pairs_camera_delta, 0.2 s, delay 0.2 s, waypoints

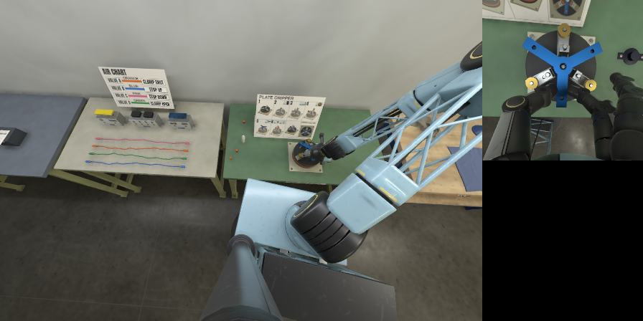R 435 -32 1020, 6 8 99, 100 4 -6, 13, tips 0 -21 175, 30 95 176, 0 16 177, -30 95 176. Camera 1071, 0 -38 -92

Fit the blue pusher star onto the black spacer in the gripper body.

position x=+0 y=+3 z=+6 rotation rx=-0.4 ry=+0.2 rz=+0.5 grip=-13 thumb thumb_x=+0 thumb_y=+21 thumb_z=-8 index index_x=+0 index_y=+0 index_z=+0 middle middle_x=+0 middle_y=-32 middle_z=-16 ring ring_x=+0 ring_y=+0 ring_z=+0
